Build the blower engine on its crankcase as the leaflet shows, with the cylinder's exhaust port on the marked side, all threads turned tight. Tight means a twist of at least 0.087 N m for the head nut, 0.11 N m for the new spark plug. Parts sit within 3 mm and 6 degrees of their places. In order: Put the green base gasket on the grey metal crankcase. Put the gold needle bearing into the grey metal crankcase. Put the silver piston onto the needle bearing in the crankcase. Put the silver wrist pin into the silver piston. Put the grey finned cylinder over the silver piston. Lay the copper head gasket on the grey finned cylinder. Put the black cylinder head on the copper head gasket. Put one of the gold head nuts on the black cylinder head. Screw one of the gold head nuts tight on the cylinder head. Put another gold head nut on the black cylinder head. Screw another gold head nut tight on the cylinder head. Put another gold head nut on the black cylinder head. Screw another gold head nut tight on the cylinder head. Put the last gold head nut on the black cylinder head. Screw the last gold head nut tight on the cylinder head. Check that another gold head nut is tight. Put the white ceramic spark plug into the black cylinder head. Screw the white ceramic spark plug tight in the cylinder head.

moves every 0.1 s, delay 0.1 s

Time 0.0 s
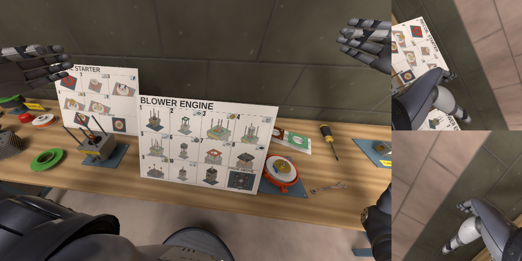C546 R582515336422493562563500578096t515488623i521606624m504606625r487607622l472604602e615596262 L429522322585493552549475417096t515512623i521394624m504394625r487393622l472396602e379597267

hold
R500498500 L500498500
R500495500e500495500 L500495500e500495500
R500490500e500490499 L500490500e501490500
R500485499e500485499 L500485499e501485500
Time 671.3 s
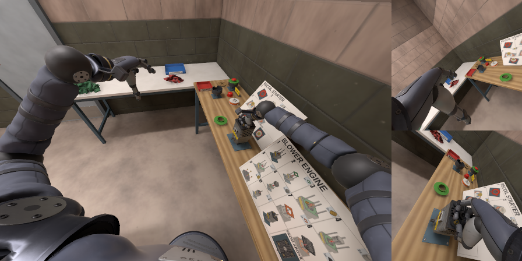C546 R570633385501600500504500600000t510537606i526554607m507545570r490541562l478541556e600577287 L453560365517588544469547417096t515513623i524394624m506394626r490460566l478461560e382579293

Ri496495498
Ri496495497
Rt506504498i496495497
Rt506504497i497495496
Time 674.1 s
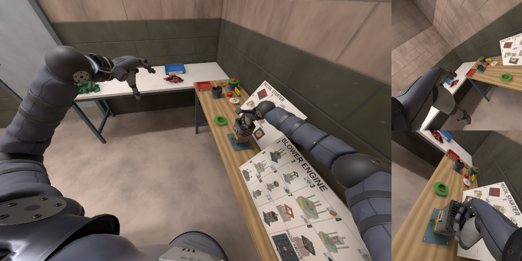C546 R570633385500600500504500600000t517535607i520555608m507545570r490541562l478541556e600577287 L453560365517588544469547417096t515513623i524394624m506394626r490460566l478461560e382579293

Rt502499499i499502499
Rt502498499i499505499
Rt500498499
Rt496499500i504502500
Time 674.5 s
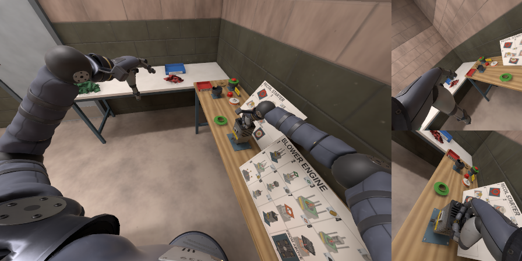C546 R570633385500600500504500600004t519533606i518559607m507545570r490541562l478541556e600577287 L453560365517588544469547417096t515513623i524394624m506394626r490460566l478461560e382579294

Rt492500500i507499500
Rt490502500i509497500
Rt493503500i505496500
Rt498504500i501494499
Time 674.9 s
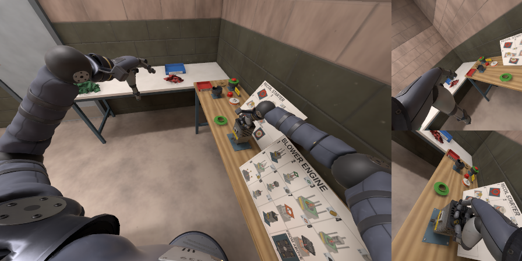C546 R570633385501600500504500600003t510533606i527558608m507545570r490541562l478541556e600577287 L453560365517588544469547417096t515513623i524394624m506394626r490460566l478461560e382579293

Rt503506499i496493498
Rt505507498i495492497
Rt505505499i496495498
Rt505504499
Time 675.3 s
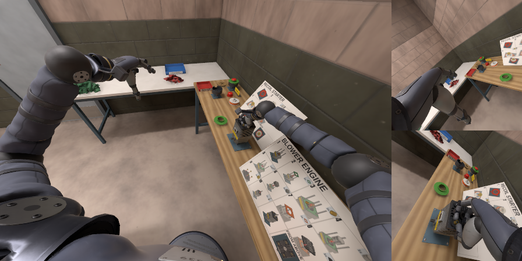C546 R570633385501600500504500600000t510537606i525554608m507545570r490541562l478541556e600577287 L453560365517588544469547417096t515513623i524394624m506394626r490460566l478461560e382579293

Rt506504498
Ri497495497
Rt506504497
Rt506505497i497495497
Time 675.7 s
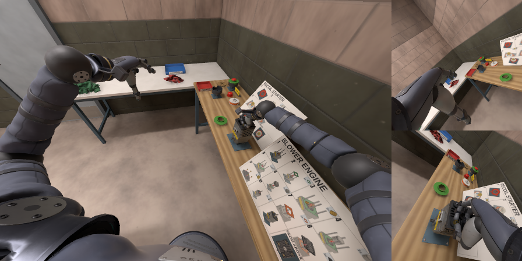C546 R570633385500600500504500600000t513536607i523555608m507545570r490541562l478541556e600577287 L453560365517588544469547417096t515513623i524394624m506394626r490460566l478461560e382579293

Ri497495497
Rt505506497
hold
Rt502499499i500501499
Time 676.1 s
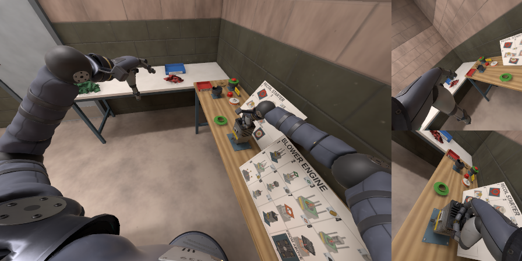C546 R570633385500600500504500600000t518535607i519555608m507545570r490541562l478541556e600577287 L453560365517588544469547417096t515513623i524394624m506394626r490460566l478461560e382579293

Rt501498499i499504499
Ri500505500
Rt498499500i502503500
Rt494500500i506500500
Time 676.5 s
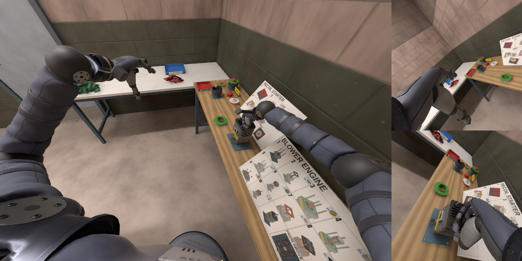C546 R569633385500600500504500600005t519533606i518559608m507545570r490541562l478541556e600577287 L453560365517588544469547417096t515513623i524394624m506394626r490460566l478461560e382579293

Rt490501501i508497500
Rt491502500i507497500
Rt496503500i503496500
Rt501506499i498494498
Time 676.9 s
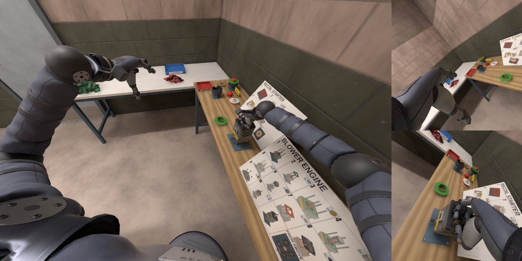C546 R570633385501600500504500600002t509534606i527557608m507545570r490541562l478541556e600577287 L453560365517588544469547417096t515513623i524394624m506394626r490460566l478461560e382579293

Rt505508498i495492497
Rt506506499
Rt505504499
Rt505504498
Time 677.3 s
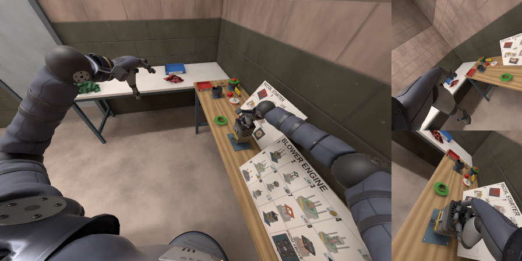C546 R570633385501600500504500600000t511537607i525554608m507545570r490541562l478541556e600577287 L453560365517588544469547417096t515513623i524394624m506394626r490460566l478461560e382579293

Rt506504498i497495497
Rt506504497
Rt506504497i496495497
Rt506505497
